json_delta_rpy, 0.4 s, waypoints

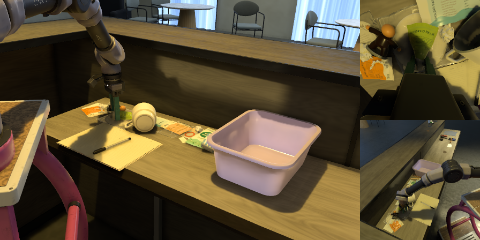R 498 611 21, 5 2 -100, 34 -94 0, 21. Camera 461 -627 539, 21 89 -40, 98 -21 4

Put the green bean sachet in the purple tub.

{"arm": {"position": {"x": -0.5, "y": 0.3, "z": -0.1}, "rotation": {"roll": -0.1, "pitch": 0.0, "yaw": 0.0}, "grip": 0.19}}
